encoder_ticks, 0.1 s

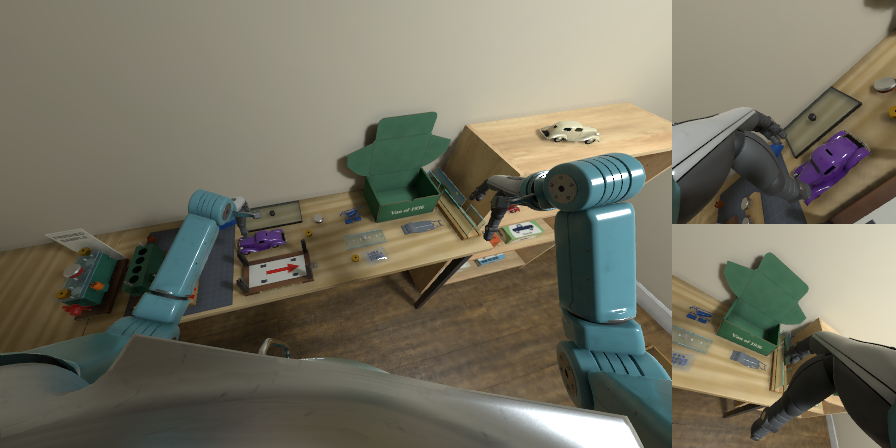R joints 26 26 -8 119 24 -101 19, 473 -276 1112, 0 0 -100, 100 0 0, 96, tips 15 -12 123, 21 106 124, 4 106 125. L joints 12 20 -3 98 4 -74 28, 486 354 944, -1 0 -100, -92 -38 1, 75, tips 15 -2 125, 21 -92 125, 4 -92 125. Torso joints 463. Base. Head 8 53. Camera 100 10 1511, 60 8 -80, 14 -99 0
2345,2345,1963,3403,2318,904,2261,96,15,-12,123,21,106,124,4,106,125,2185,2279,2016,3159,2096,1210,2366,75,15,-2,125,21,-92,125,4,-92,125,463,0,0,2048,2140,2650

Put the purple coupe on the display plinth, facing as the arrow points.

2345,2345,1963,3403,2318,904,2261,96,15,-12,123,21,106,124,4,106,125,2205,2240,1995,3061,2041,1285,2400,75,15,-2,125,21,-92,126,4,-92,125,463,0,0,2048,2140,2650
